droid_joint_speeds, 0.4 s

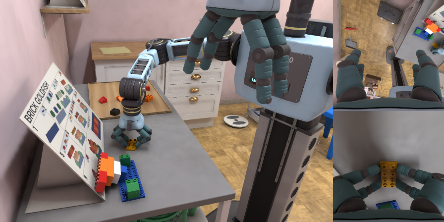R joints 71 59 -85 102 -103 81 83, 468 -277 -1, 1 -1 -100, -77 63 -2, 29, tips 19 -23 109, 19 22 109, -19 22 109, -19 -22 109. L joints 127 5 -112 25 -58 116 -70, 559 164 406, 0 0 -100, 0 -100 0, 112, tips 19 66 131, 19 -66 131, -19 -66 131, -19 66 131. Torso joints 678. Base. Camera 837 367 511, -56 -69 -45, -79 61 4

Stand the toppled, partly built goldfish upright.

[0.15, -0.14, 0.12, -0.12, 0.14, 0.24, 0.32, 0.65, 0.000, -0.004, 0.003, 0.000, 0.003, 0.003, 0.000, 0.004, 0.002, 0.000, -0.001, 0.002, 0.00, 0.00, 0.00, -0.01, 0.00, 0.00, -0.01, 0.00, 0.000, 0.000, 0.000, 0.000, 0.000, 0.000, 0.000, 0.000, 0.000, 0.000, 0.000, 0.000, 0.000, 0.000, 0.000, 0.000]
